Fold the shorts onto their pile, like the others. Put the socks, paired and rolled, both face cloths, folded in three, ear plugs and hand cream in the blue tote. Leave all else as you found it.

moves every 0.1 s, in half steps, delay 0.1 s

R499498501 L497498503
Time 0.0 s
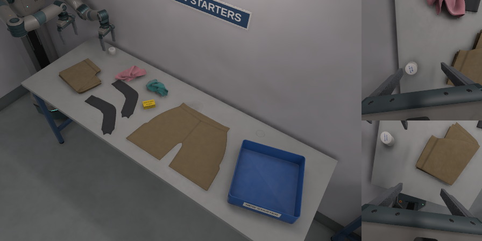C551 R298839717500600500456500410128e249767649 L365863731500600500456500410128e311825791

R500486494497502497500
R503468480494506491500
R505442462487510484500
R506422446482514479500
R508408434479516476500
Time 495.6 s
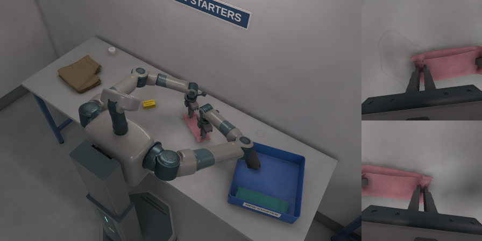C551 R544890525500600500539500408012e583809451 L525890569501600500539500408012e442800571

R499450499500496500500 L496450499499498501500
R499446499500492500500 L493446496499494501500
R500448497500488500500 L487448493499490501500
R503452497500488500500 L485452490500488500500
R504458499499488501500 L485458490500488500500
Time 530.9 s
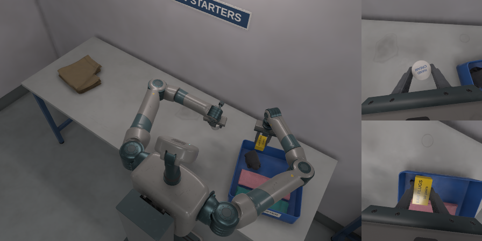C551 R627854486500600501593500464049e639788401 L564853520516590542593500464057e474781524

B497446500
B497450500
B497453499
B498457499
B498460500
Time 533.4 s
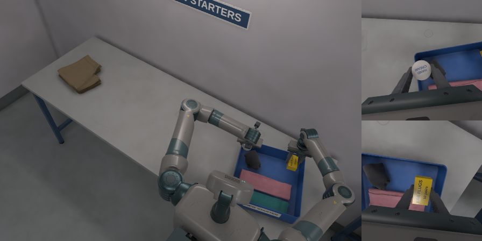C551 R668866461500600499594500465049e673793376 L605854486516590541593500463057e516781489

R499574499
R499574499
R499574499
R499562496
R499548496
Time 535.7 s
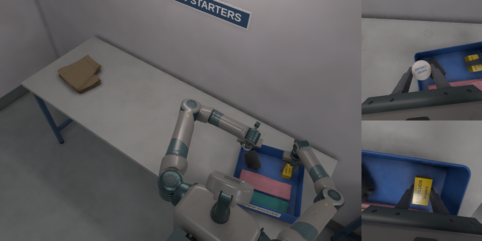C551 R668890461500600500594500465049e670806377 L605854485516590541593500463057e516781489

hold
hold
R499498499500500500517
hold
hold
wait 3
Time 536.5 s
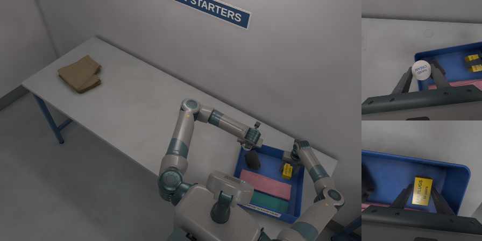C551 R669890461500600500594500465066e670806377 L605854485516590541593500463057e516781489

hold
R497496497
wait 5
R500498497
hold
hold
hold
R499476496
R499452496
R500422497501500501500
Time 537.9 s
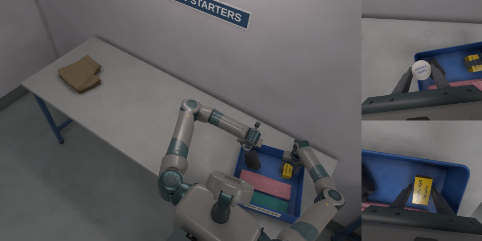C551 R668889461500600500594500465066e670806377 L605854486516590541593500463057e516781489

R501402496501500501503
R501392490
R499388482
R499390470
R497394460500502500513
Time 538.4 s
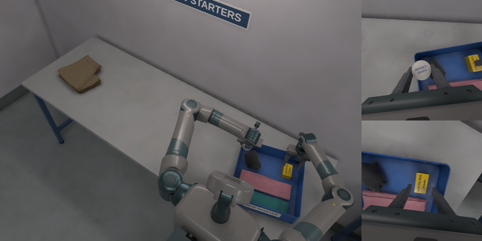C551 R669869459500600501594500465069e674796374 L605854485516590541593500463057e516781489

R498406443499504501500
R498418426499510501511
R496432411499512501500
R495444401499512501510
R494454394499512501500
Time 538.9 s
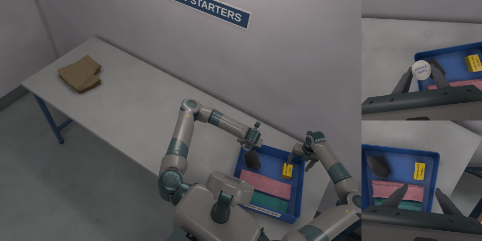C551 R668852447500600501592500461103e682787363 L605854485516590541593500463057e516781489

R492464390499512501508
R492470390499512501500
R491476388499510501508
R491480388499510501500
R490484387499510501507
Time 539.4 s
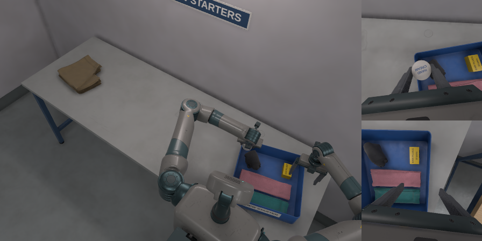C551 R667845425500600501589500454119e690784344 L605853485516590541593500463057e516781489

R491488385499508501500
R491492388497508500500
R492496404497506500500
R492496426
R493498456499504501500
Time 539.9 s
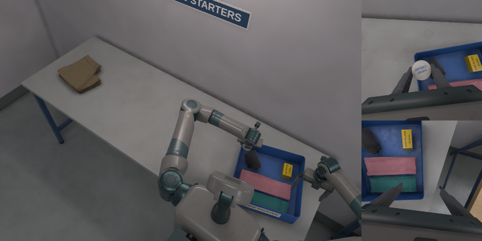C551 R666843403500600501586500449125e695783325 L605853485516590541593500463057e516781489

hold
hold
R497498497
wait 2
L513496493
L530498488
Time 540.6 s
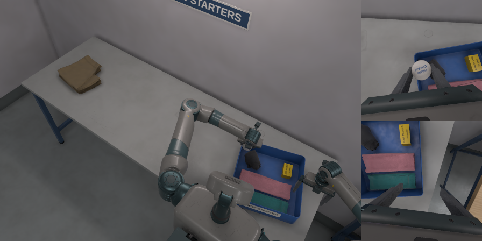C551 R666843399500600500585500448125e695784320 L605854485516590541593500463057e516781489

L551498478
L565500475500498500500
L574498469
L577500469e584502471
L578498468
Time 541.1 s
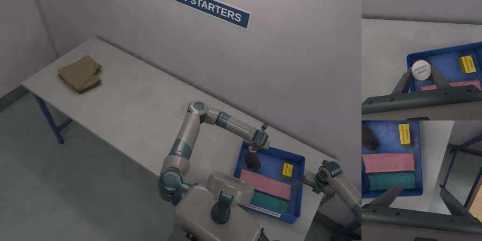C551 R666843399500600500585500448125e695784320 L615854482516590541593500464057e527782486

L579500470
L578500468499498499500
L577504469
L574514472
L571524472501500499500
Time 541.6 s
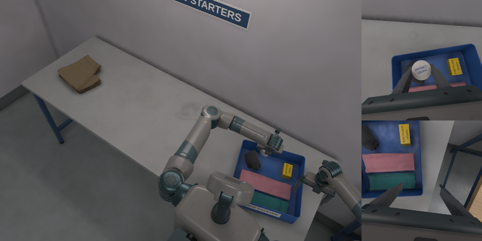C551 R666843399500600500585500448125e695784320 L632854476515590541594500465057e543783479

L565540475e567528457
L557552478e558530459
L543562483
L530572488
L516578493
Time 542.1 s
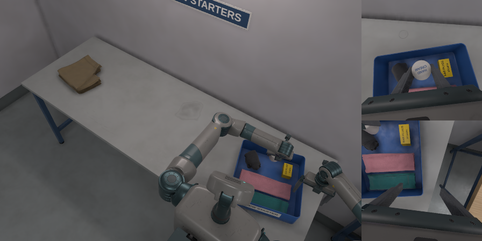C551 R666843399500600500585500448125e695784320 L645863471515590541594501465057e555788471

L506580497
L499582499
L497580500e507550484
L497568497
L497552497
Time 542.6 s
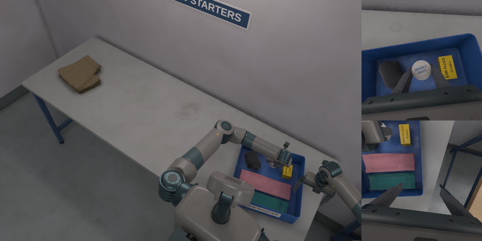C551 R666843399500600500585500448125e695784320 L647880470515590541594500465057e558799467

L497530497
hold
hold
hold
hold
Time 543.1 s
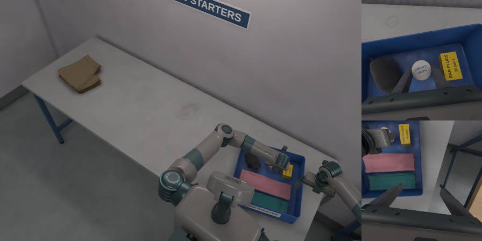C551 R666843399500600500585500448125e695784320 L647887470515590541594500465057e558803466

hold
hold
L497496503
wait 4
L496500499
L496504499
L496508499
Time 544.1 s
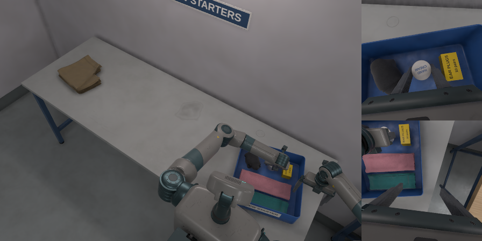C551 R666843399500600500585500448125e695784320 L647887470515590541594500465057e558803466

L497508500
L499508499
L499508499
L499510499
L496510499
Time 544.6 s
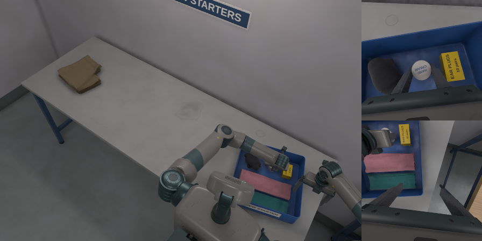C551 R666843399500600500585500448125e695784320 L647889470515590541594500465057e558804466

L497498500
L496496499
hold
hold
hold
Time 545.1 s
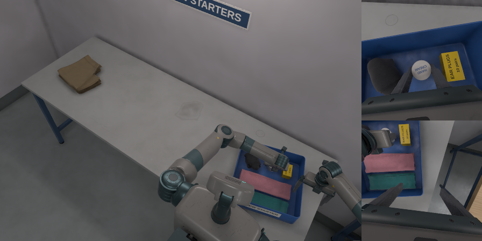C551 R666843399500600500585500448125e695784320 L647889470515590541594500465057e558805466

hold
L497498500500500500516
hold
hold
hold
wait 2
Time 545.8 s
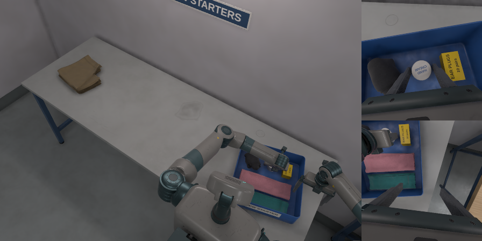C551 R666843399500600500585500448125e695784320 L647889470515590541594500465073e558805466

L494478491
L494456483
L490428473
L485410467499500499506e497452514
L478402463494500500500e494444517
L473398462491502503507e490440518
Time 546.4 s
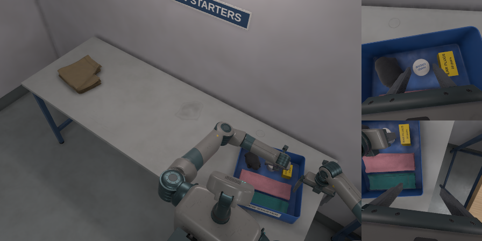C551 R666843399500600500585501448125e695784320 L646880467516590541594500465079e558800467

L468398462489504506500e487442518
L462400462487504507508e484446518
L454404459486504506500e474450522
L445410456484506507509e470450524
L432416457484506507500
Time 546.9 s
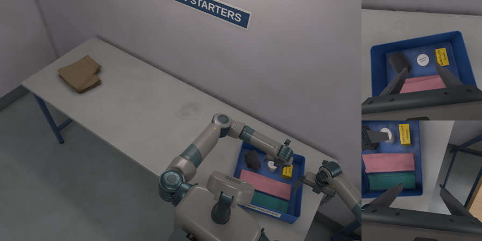C551 R666843399500600500585501448125e695784320 L640860459514593534593499463094e554788472

L423426458483508508508
L413434463483508508500
L406442467484508510508
L398452468486508508500
L394460472486508508507
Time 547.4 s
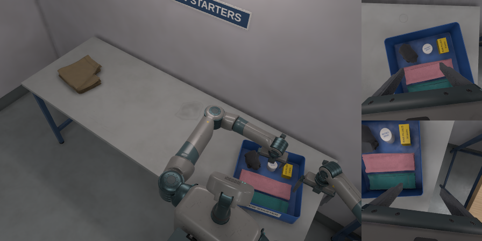C551 R666843399500600500585501448125e695784320 L626846451512596524591499458119e544780478

L391466475486508508500
L391472478486506508503
L405480481489504506500
L427488485491504506500
L455494491494502503500
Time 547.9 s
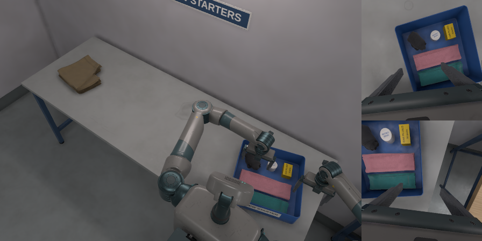C551 R666843399500600500585501448125e695784320 L605839446508599515589499454128e530778485

L476498496
hold
hold
hold
hold
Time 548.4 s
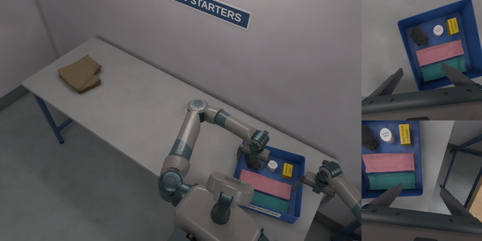C551 R666843399500600500585500448125e695784320 L599838445507599512588499453128e526778486

hold
hold
hold
hold
hold
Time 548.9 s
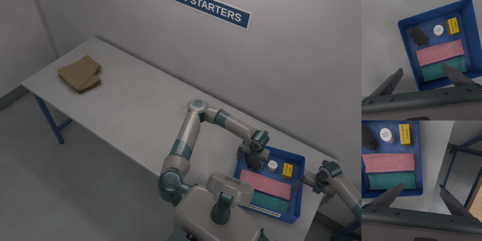C551 R666843399500600500585500448125e695784320 L599838445507599512588499453128e526778486

done
